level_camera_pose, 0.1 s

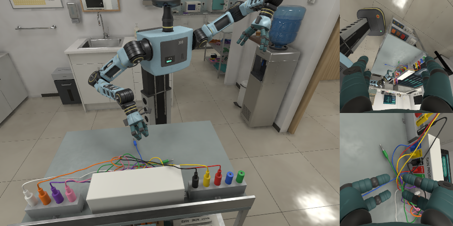R -124 606 654, 41 74 -53, -3 -57 -82, 20, tips 19 -18 109, 19 18 109, -19 18 109, -19 -18 109. L 408 268 977, -33 91 -23, 57 0 -82, 112, tips 19 66 131, 19 -66 131, -19 -66 131, -19 66 131. Base. Camera 734, 0 57 82, 100 1 0
R469651414541574447497443418020t500500500i500500500m500500500r500500500 L602567494467591477557500418112t500500500i500500500m500500500r500500500 B500500500

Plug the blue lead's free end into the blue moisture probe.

R463654420535584459469469410020t500499500i500501500
